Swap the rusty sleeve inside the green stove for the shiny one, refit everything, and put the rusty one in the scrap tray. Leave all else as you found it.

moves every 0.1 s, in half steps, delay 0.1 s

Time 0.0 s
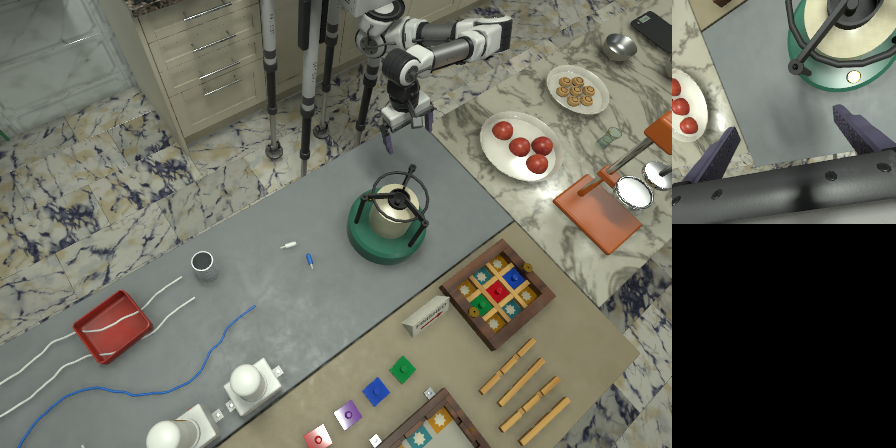C564 R574715416532594489415524454110e625677476

hold
B500499497
B501497489
B503493478
B505489467
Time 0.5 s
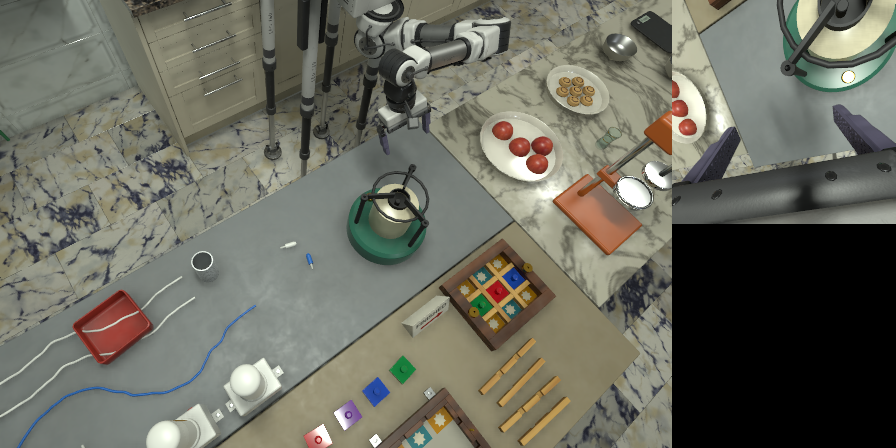C564 R570715414532594488414524456110e624677474

B506486457
B506483448
B506481440
B507478433
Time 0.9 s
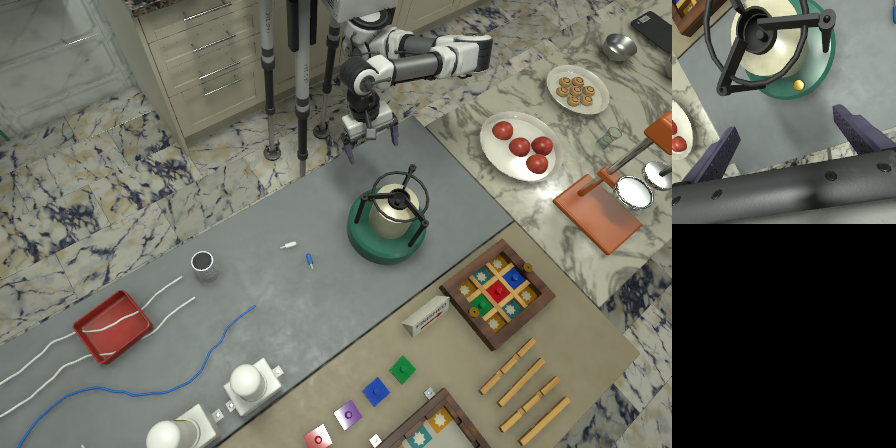C564 R545715403530594484408524468110e608677458

B508477428
B509476425
B509475423
B508475423
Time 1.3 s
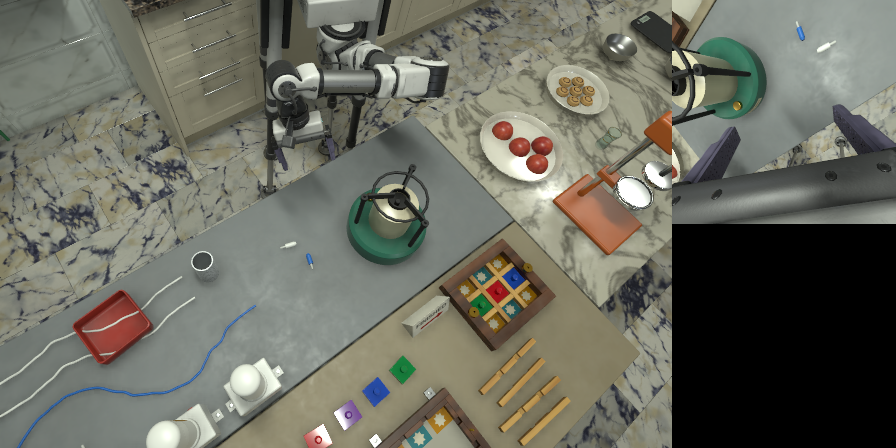C564 R502715394526594478404524488110e576677434

B508475424
B508477427
B508478432
B507480439
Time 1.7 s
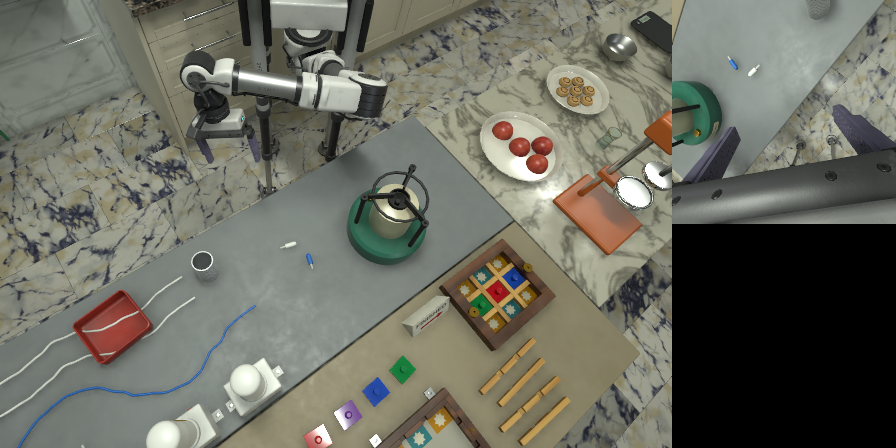C564 R457715395520594473403524510110e538677417

B506483446
B505486455
B504489465
B503492475
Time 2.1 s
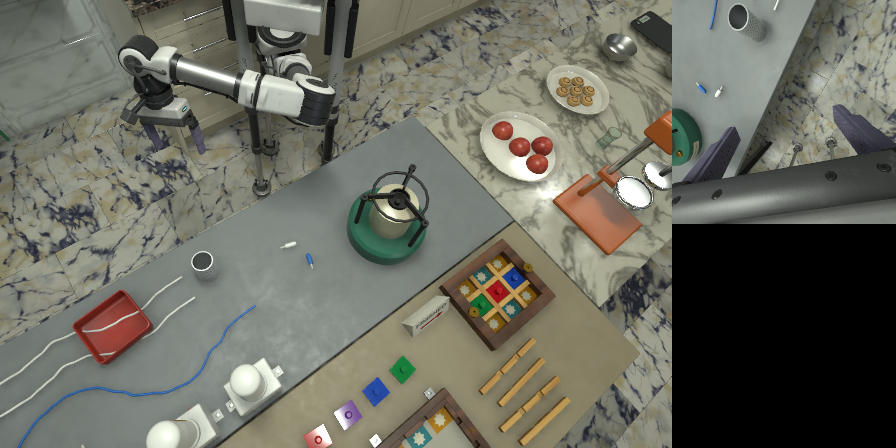C564 R427715401516594470406524525110e508676410

B502496486
hold
hold
hold
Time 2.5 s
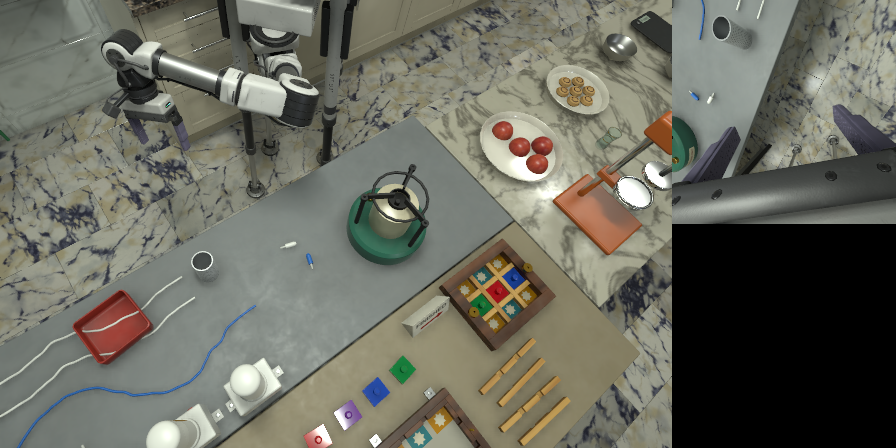C564 R420715403515594469407524528110e498676409

hold
E501500
E514501
E539504
E572507
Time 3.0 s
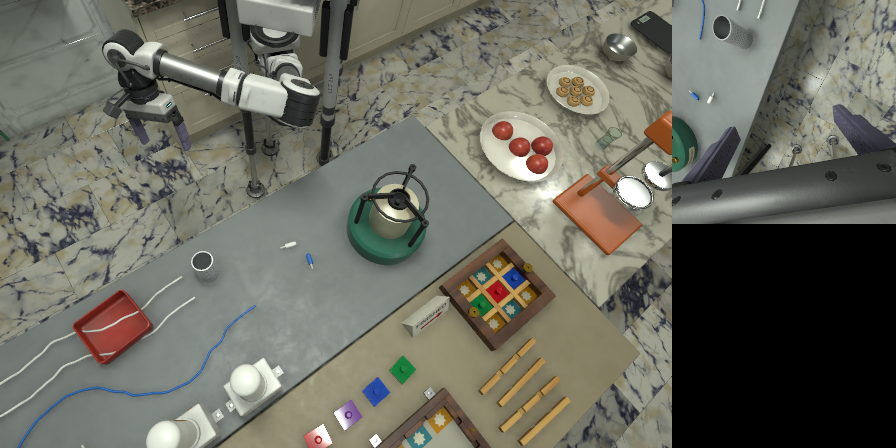C564 R420715403515594470407524528110e499677409

E605509
E630511
E644513
E645513
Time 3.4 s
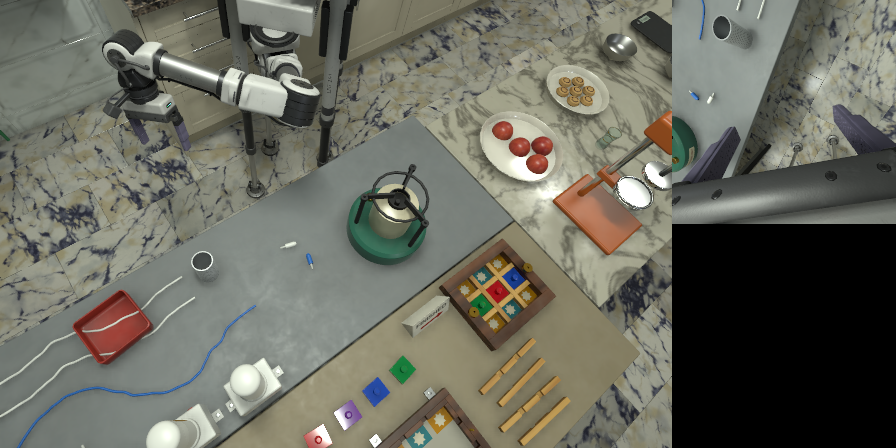C564 R420715403515594470407524528110e499677409

E634512
E611510
E579507
hold
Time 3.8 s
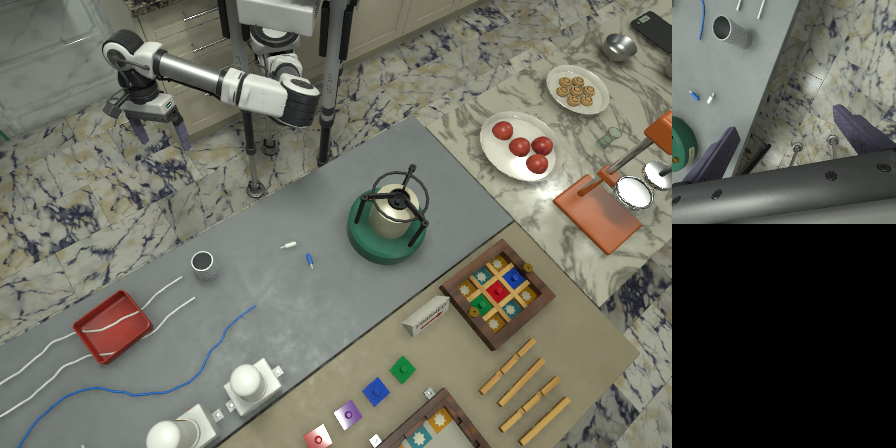C564 R420715403515594470407524528110e499677409

hold
hold
hold
hold
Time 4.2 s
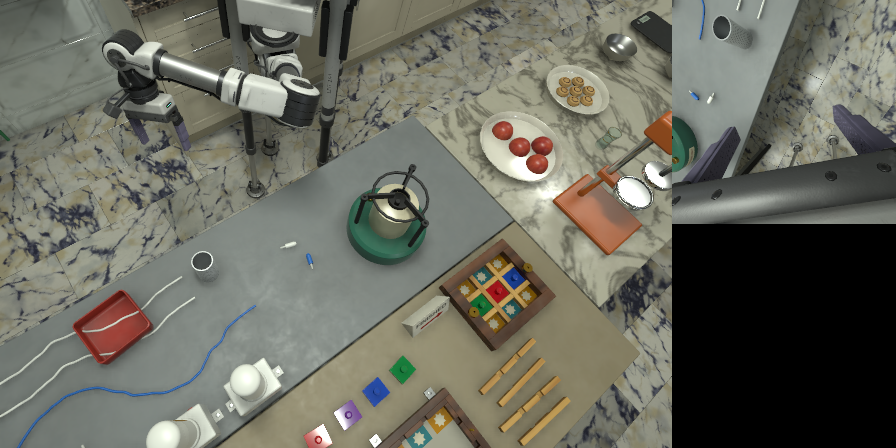C564 R420715403515594470407524528110e499677409

hold
hold
R525498488496496501460
R554498472493490502460
R581496460490486503460
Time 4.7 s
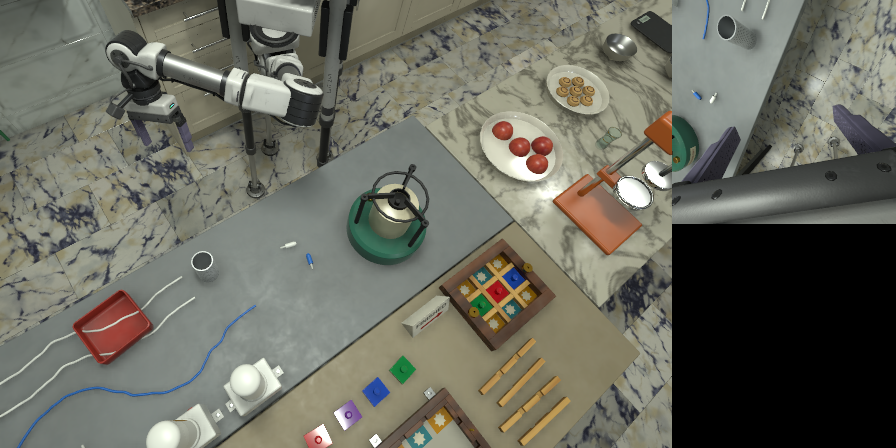C564 R423714401515593468406524526110e501677410

R596494455489484502460
R605494454487482502460e593516532
R606494456485482501460e591522536
R607494459484482503500e593504555
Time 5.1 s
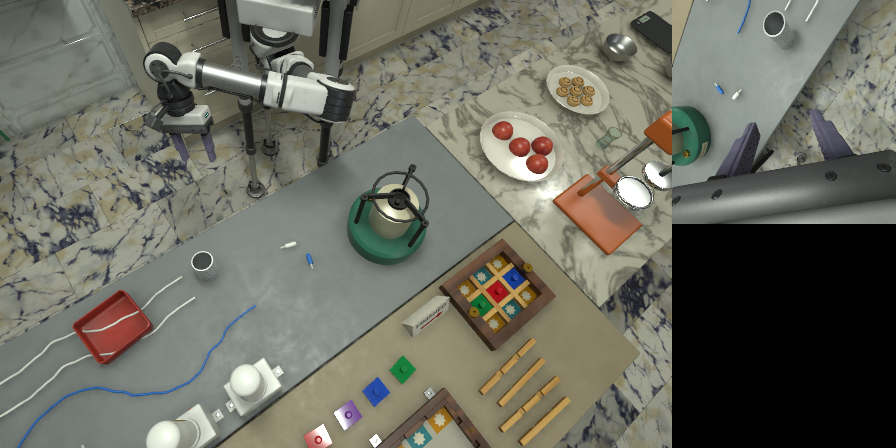C564 R444713392517591462404524512053e519679415

R609494461486482504500e592490572
R609492466487482502500
R610494468487482502500
R612494471487482502500
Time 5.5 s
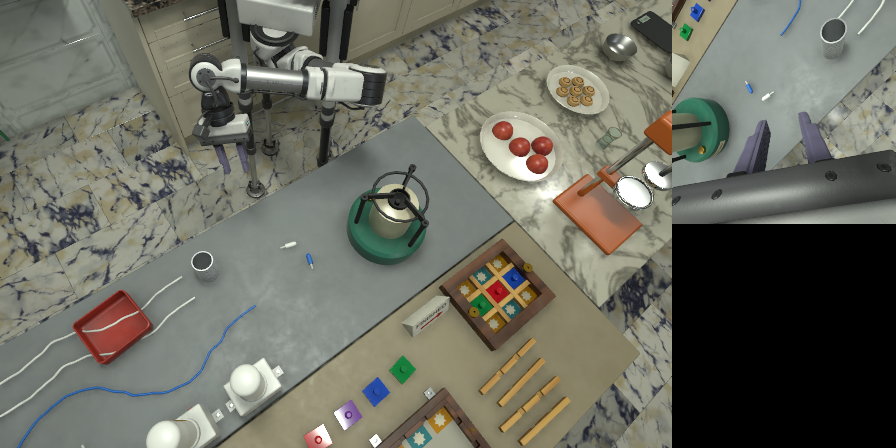C564 R468712384521587455402522497035e539680428

R612494475484482503500
R613494480484482503500e562506589
R612494482487482502500e555500593
R613492484487482502500
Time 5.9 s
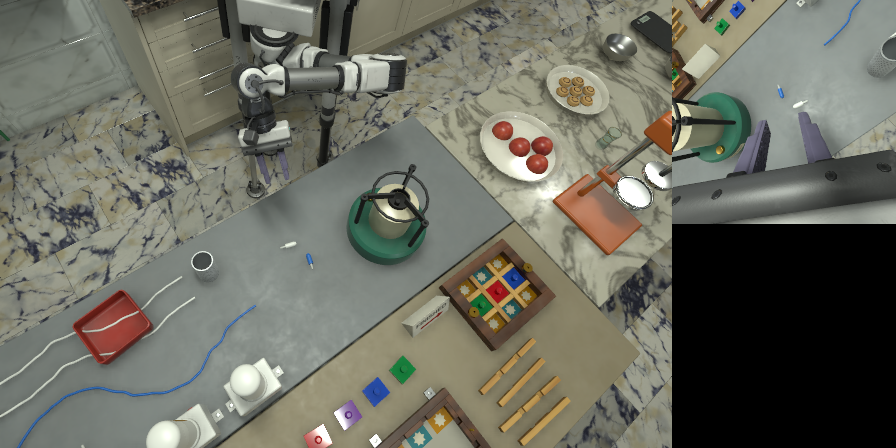C564 R492711379525582449403518481035e554684444

R615494487486482504500
R615494491486482504500
R614494495487482502500
R614494499485480501500
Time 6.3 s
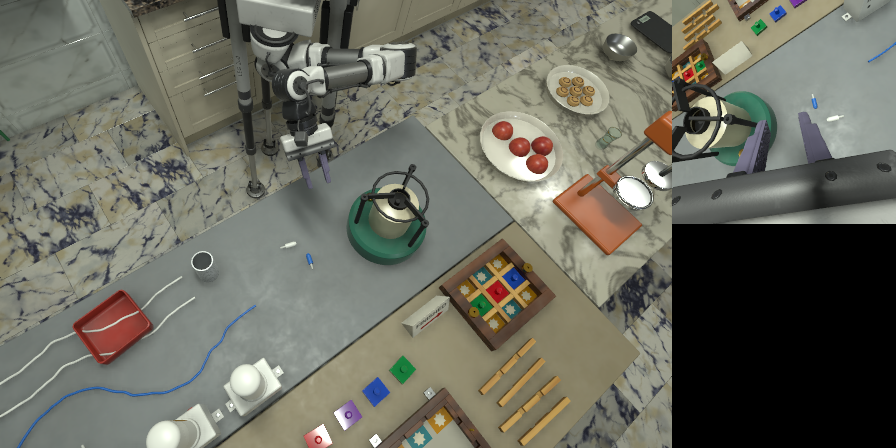C564 R517709376530577444406513467035e564690461

R616494502485480501500
R617492504486482504500
R616492508486482504500
R614494512487482502500
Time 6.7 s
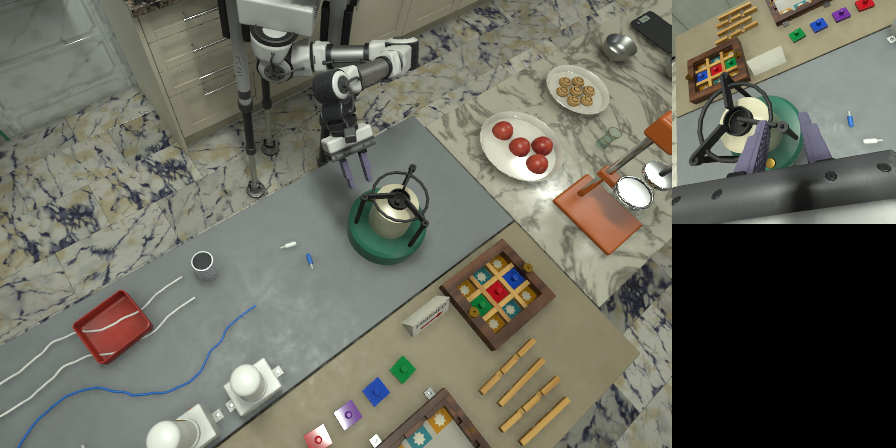C564 R542708377537572441412507453035e570698476

R610494513487482502500
R589496512489486502500
R566496510491490501500
R534498505
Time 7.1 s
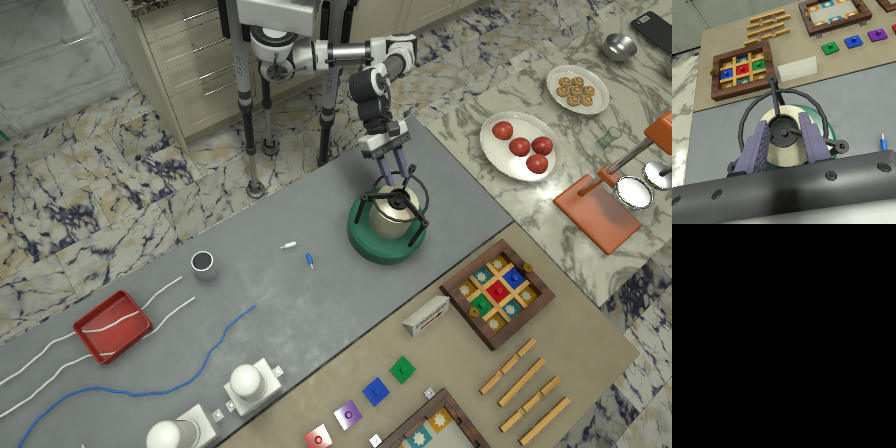C564 R563707380542567439418501443035e572705488

R512500502498498499500
hold
hold
R507520486
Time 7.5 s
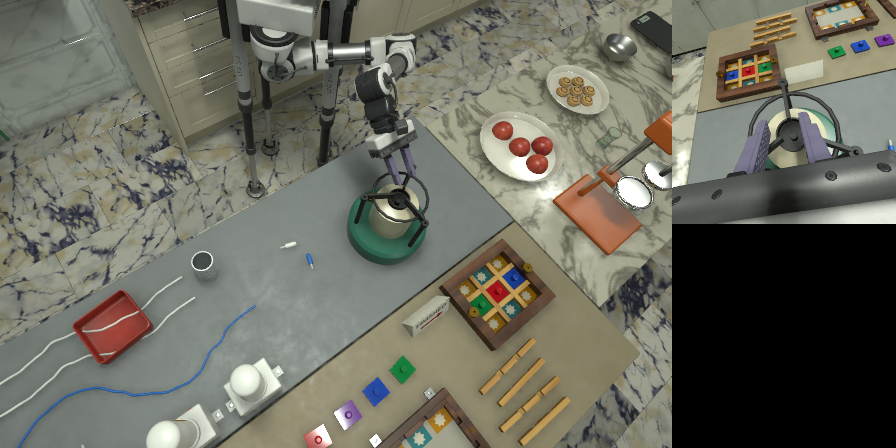C564 R566706380543566439419500442035e572707490

R516540472
R524554462
R526556462
R522550467
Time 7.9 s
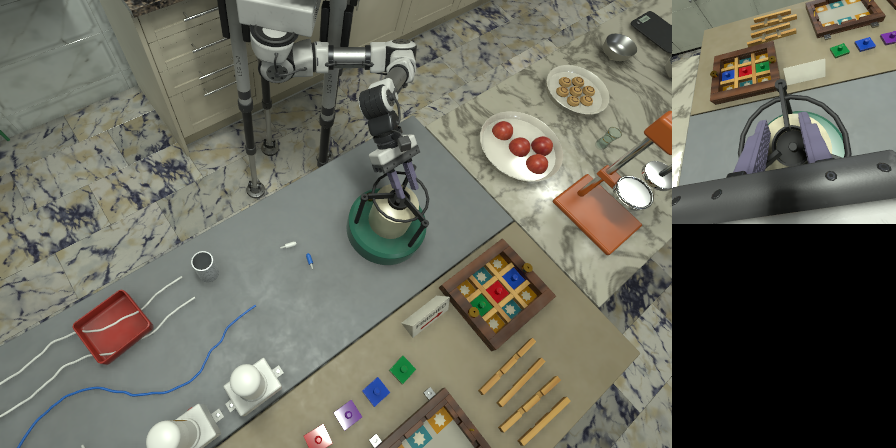C564 R570715374543566439419500442035e573711488

R515536475500502500500
R508520488
hold
R500500500
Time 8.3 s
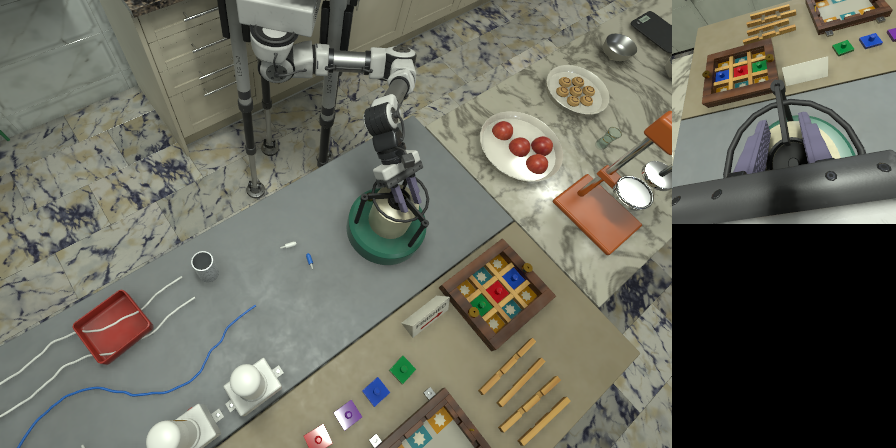C564 R573722370543566439418500443035e573715486

R500500500500500500465
hold
hold
hold
hold
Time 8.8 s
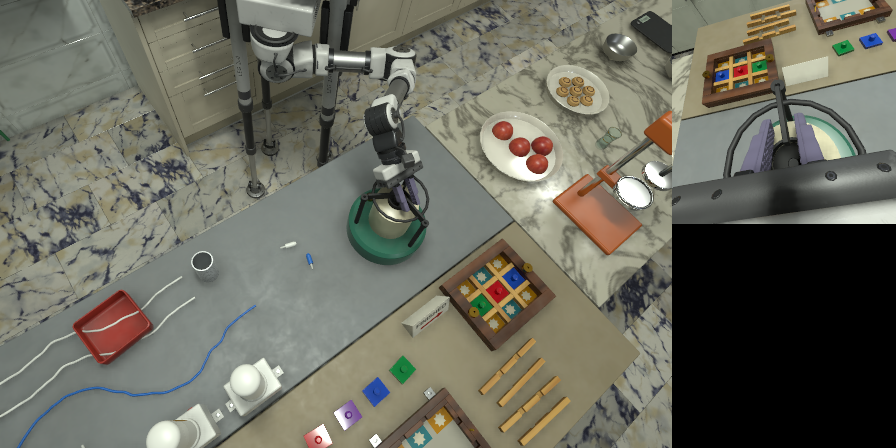C564 R573722370543566439418500443018e573715486

hold
hold
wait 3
R498482499
R500462500
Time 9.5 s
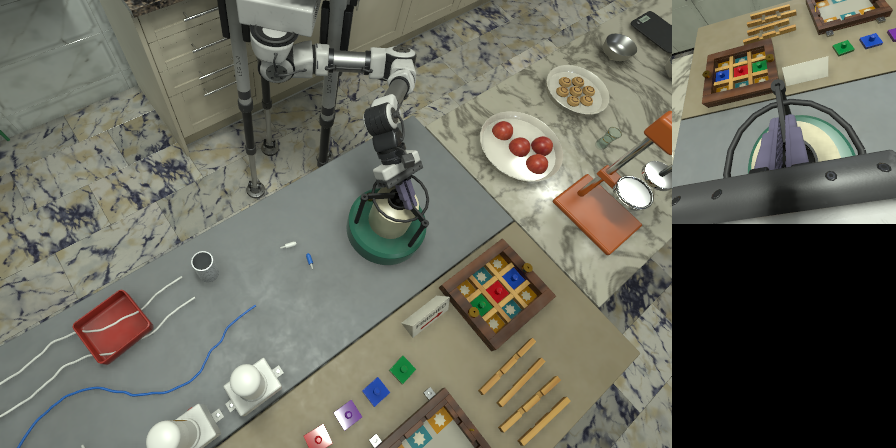C564 R573722370543566439418500443006e573715486

R503438503500498500500
R512426508500496500500
R538438519500488500500
R565462533500480500500
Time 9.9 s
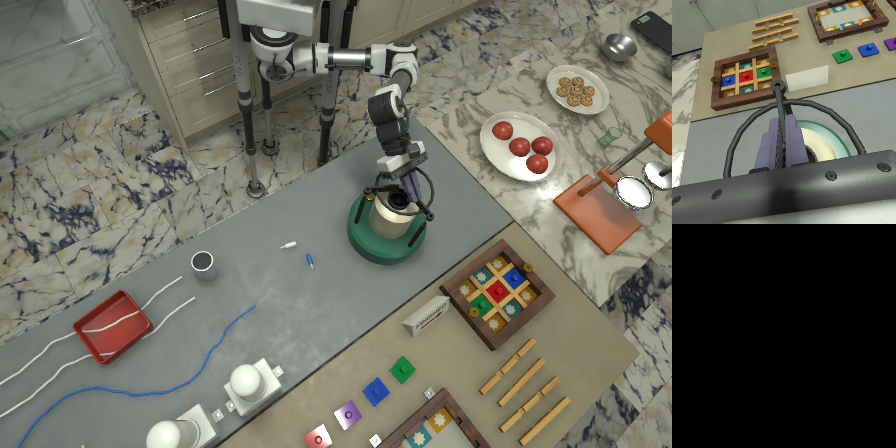C564 R574711370544566440419500441006e572709484

R585492542500476500500
R594514547500474500500
R598528548500472500500
R598532549500472500500
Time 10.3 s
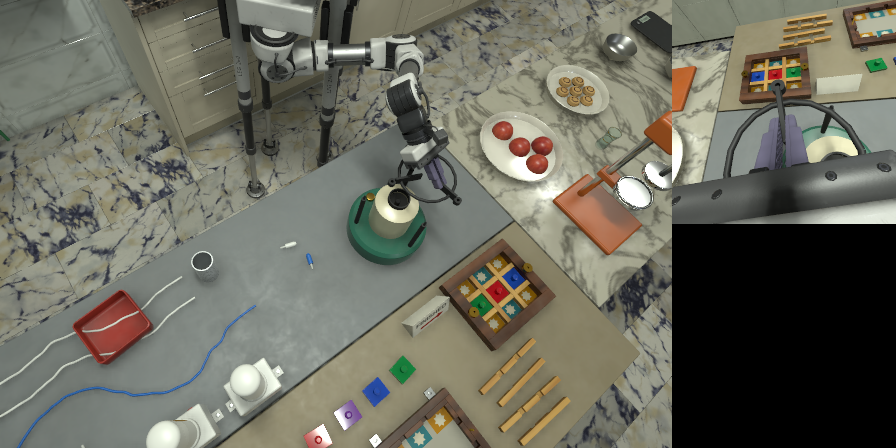C564 R590708379553566448430500429006e572707490

R594536547500472500500
R591538548500472500500
R587544547500472500500
R586550545500474500500
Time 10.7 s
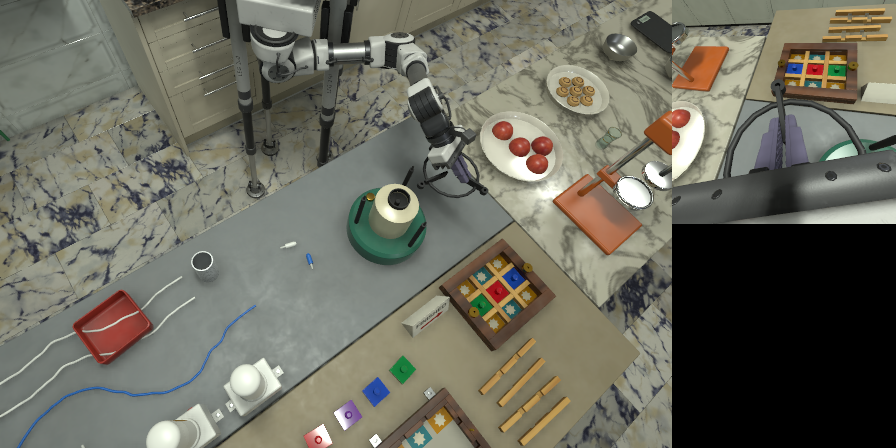C564 R611716389563566460446500416006e572711496

R579562540500476500500
R570570537500480500500
R558580533500482500500
R548588527500486500500
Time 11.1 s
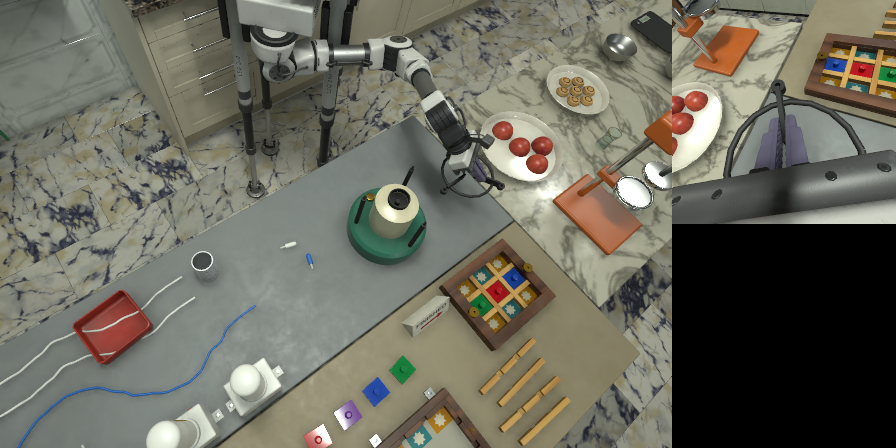C564 R628729398569566471462500408006e572718499

R534598518500490500500
R521602512500492500500
R511604506
R501602503
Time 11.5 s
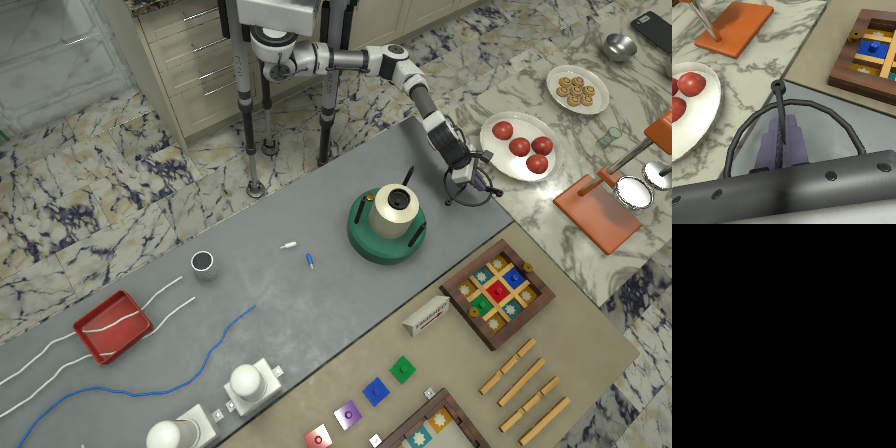C564 R637750402572566477470500405006e572729500

R497588501
R498570499
R500546500
R499530502
